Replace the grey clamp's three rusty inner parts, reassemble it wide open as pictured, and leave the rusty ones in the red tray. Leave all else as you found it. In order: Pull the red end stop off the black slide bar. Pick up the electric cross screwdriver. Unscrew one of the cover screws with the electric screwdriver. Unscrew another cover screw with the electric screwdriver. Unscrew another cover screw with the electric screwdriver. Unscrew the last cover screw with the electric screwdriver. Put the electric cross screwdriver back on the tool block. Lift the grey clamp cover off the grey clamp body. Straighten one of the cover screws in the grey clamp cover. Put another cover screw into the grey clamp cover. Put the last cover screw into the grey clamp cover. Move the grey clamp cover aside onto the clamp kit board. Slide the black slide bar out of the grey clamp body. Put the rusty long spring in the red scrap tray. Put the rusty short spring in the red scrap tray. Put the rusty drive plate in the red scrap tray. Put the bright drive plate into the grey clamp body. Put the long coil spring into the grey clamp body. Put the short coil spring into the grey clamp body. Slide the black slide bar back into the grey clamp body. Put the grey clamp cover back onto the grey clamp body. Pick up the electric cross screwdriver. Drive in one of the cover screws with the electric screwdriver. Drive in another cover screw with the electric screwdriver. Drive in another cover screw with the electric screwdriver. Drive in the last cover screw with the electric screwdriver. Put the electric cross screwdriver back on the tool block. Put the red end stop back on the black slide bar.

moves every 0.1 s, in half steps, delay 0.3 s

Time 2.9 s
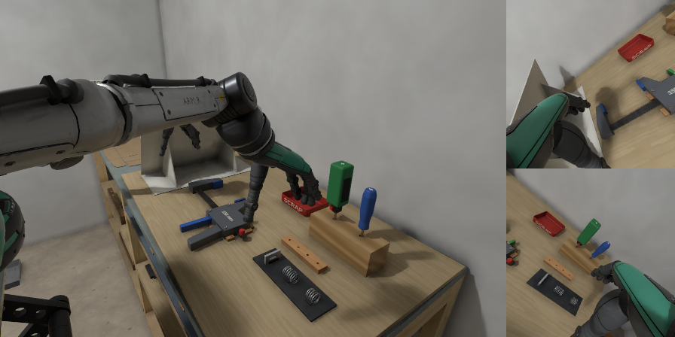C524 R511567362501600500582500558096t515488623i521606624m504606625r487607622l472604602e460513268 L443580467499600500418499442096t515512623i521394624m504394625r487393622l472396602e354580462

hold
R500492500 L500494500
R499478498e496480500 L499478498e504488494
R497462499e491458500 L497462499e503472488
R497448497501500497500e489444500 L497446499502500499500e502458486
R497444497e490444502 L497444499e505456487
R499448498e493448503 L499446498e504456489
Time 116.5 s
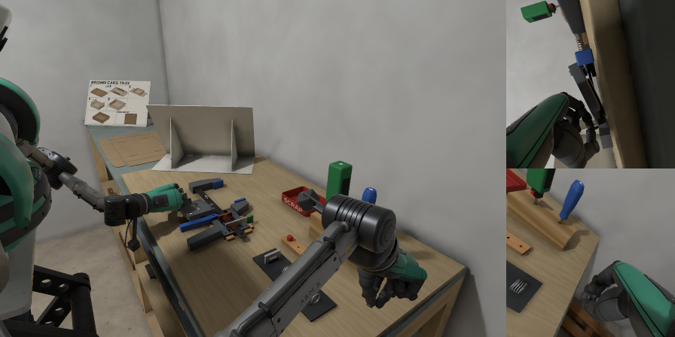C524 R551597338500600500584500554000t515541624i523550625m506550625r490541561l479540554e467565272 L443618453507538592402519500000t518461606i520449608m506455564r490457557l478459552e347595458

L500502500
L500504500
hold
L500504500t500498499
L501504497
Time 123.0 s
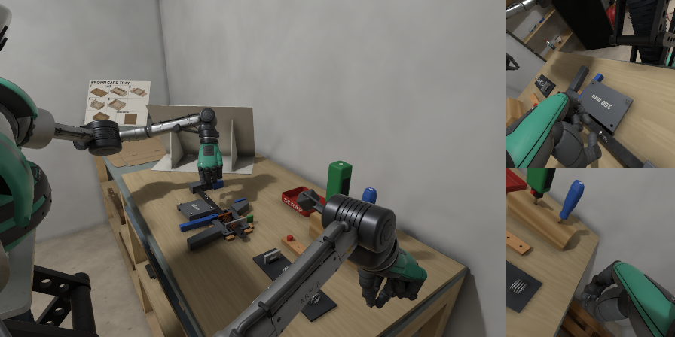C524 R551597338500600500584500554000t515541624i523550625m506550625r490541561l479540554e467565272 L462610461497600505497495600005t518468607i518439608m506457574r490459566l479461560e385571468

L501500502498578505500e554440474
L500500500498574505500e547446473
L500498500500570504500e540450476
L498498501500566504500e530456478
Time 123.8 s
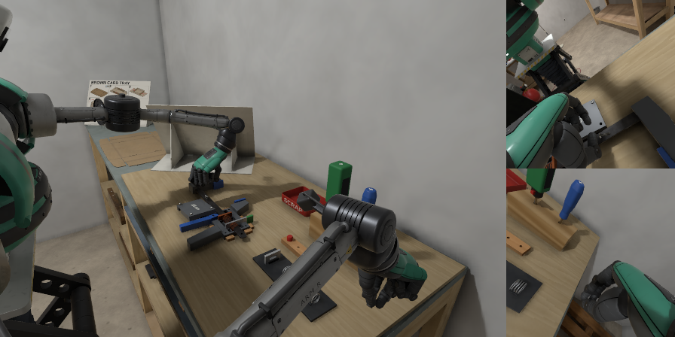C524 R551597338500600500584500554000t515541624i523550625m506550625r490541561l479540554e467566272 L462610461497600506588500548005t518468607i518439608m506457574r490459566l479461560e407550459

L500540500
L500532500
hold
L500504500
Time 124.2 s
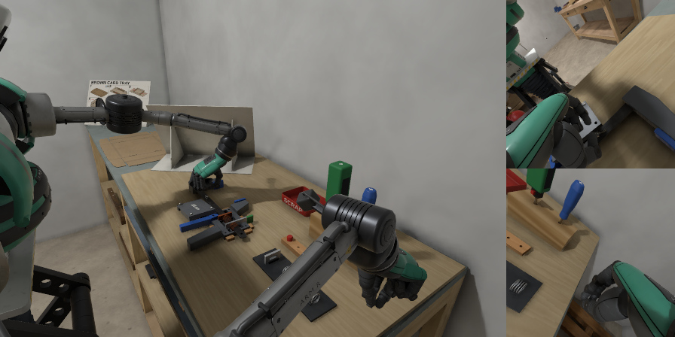C524 R551597338500600500584500554000t515541624i523550625m506550625r490541561l479540554e467565272 L462615461497600505595501532005t518468607i518439608m506457574r490459566l479461560e410549456

hold
hold
L497508503502500499500
L495516504e499500503
L495518504
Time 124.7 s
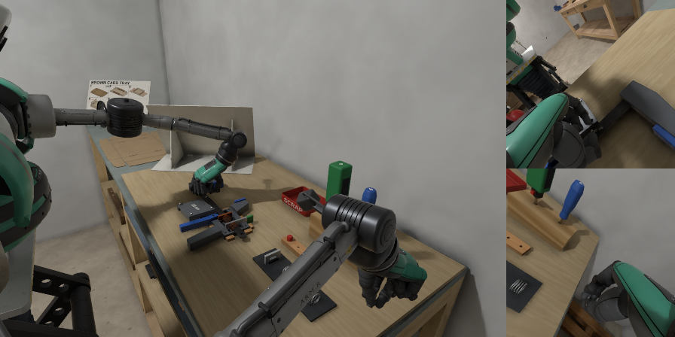C524 R551597338500600500584500554000t515541624i523550625m506550625r490541561l479540554e467565272 L463618461497600505595501532005t518468607i518439608m506457574r490459566l479461560e410552455

L498512501
hold
L500502500
hold
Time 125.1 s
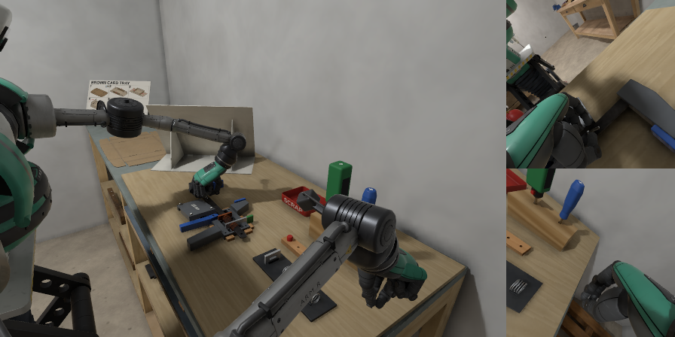C524 R551597338500600500584500554000t515541624i523550625m506550625r490541561l479540554e467565272 L462621462497600506595501533005t518468607i518439608m506457574r490459566l479461560e410552455

hold
L498502501
L500504500
hold
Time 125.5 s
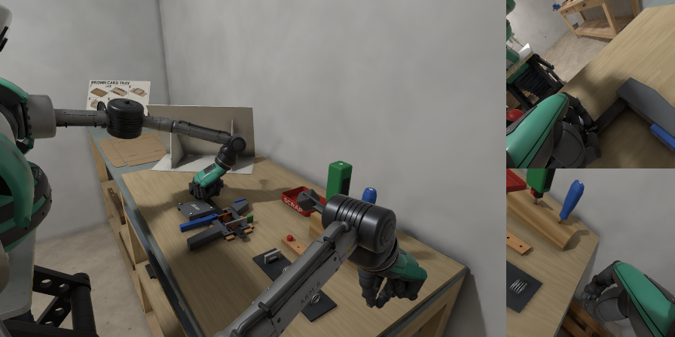C524 R551597338500600500584500554000t515541624i523550625m506550625r490541561l479540554e467565272 L462622462497600506595501532005t518468607i518439608m506457574r490459566l479461560e410553454

L500502500
hold
hold
Lt499495500
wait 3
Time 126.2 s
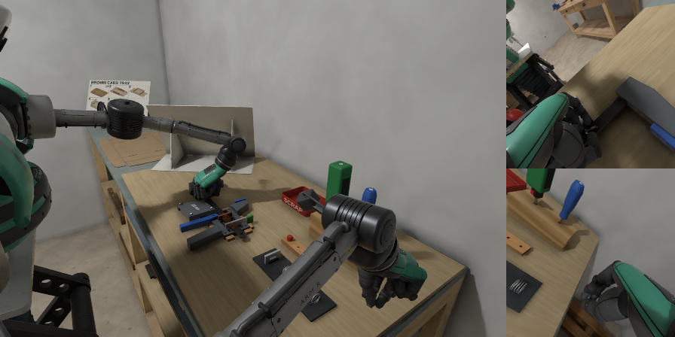C524 R551597338500600500584500554000t515541624i523550625m506550625r490541561l479540554e467565272 L462622462497600506595501533005t518468606i518438608m506457574r490459566l479461560e410553454

hold
hold
Lt500499501
hold
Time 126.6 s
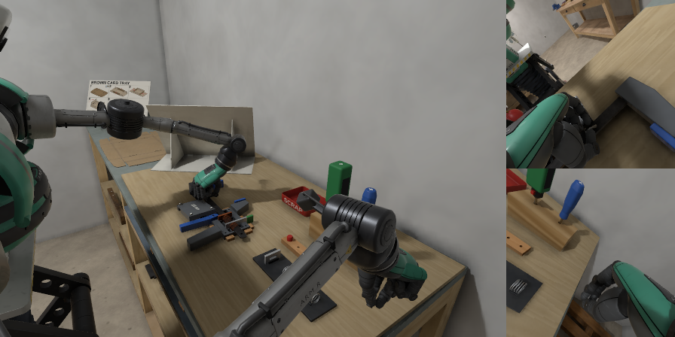C524 R551597338500600500584500554000t515541624i523550625m506550625r490541561l479540554e467565272 L462623462497600506595501533000t517463606i518438608m506457574r490459566l479461560e410553454

hold
hold
Lt500499500
hold
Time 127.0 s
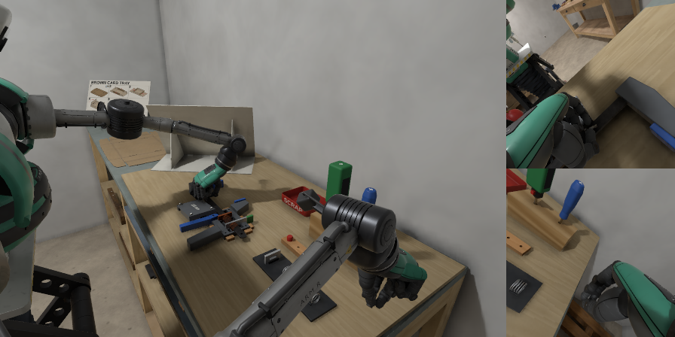C524 R551597338500600500584500554000t515541624i523550625m506550625r490541561l479540554e467565272 L462622462497600506595501533000t517462606i518438608m506457574r490459566l479461560e410553454

Lt500503500i500501500
Lt501501499i501503498m500500498r500500499l500499499
Lt501500499i501504498m500500497r500500497l500500497
Lm500500497
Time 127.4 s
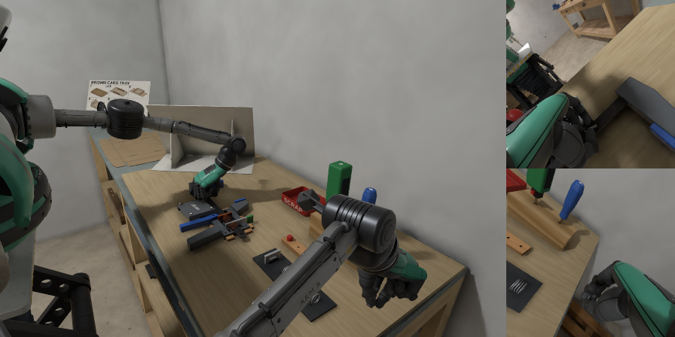C524 R551597338500600500584500554000t515541624i523550625m506550625r490541561l479540554e467565272 L462623462497600506595501533000t517461606i518438608m506457574r490459566l479461560e410553454

Lm500500497r500500497l501500497
Lt500501500i500502499m500500497r500500497
Lt500500501m500500497l500499498
Lt500499500i500503499m500500497r500500497l500499498
